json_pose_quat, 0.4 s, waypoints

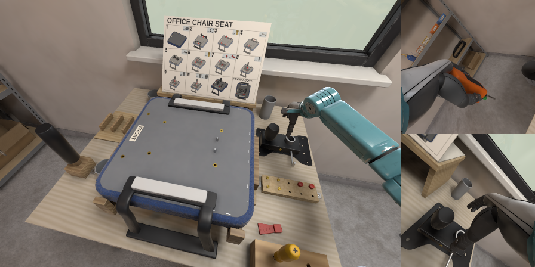R 602 -436 136, 0 0 -100, 92 -39 0, 96, tips 15 -10 124, 24 103 125, 6 103 125. L 583 599 300, -2 5 -100, -67 -74 -2, 35, tips 21 -21 124, 23 -71 125, 6 -69 124. Base. Camera 153 -11 644, 66 -9 -75, -14 -99 0
{"right": {"position": [0.602, -0.436, 0.136], "rotation": [0.001, -0.834, -0.551, -0.003], "gripper": 0.096, "thumb": [0.015, -0.010, 0.124], "index": [0.024, 0.103, 0.125], "middle": [0.006, 0.103, 0.125]}, "left": {"position": [0.583, 0.599, 0.300], "rotation": [0.019, -0.933, 0.360, 0.018], "gripper": 0.035, "thumb": [0.021, -0.021, 0.124], "index": [0.023, -0.071, 0.125], "middle": [0.006, -0.069, 0.124]}, "base": [0.000, 0.000, 0.000]}

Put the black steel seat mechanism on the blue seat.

{"right": {"position": [0.601, -0.433, 0.032], "rotation": [-0.001, -0.834, -0.551, 0.004], "thumb": [0.015, -0.010, 0.123], "index": [0.024, 0.103, 0.126]}, "left": {"position": [0.582, 0.598, 0.301], "gripper": 0.020, "thumb": [0.022, -0.063, 0.106], "index": [0.021, -0.047, 0.118], "middle": [0.006, -0.051, 0.117]}}
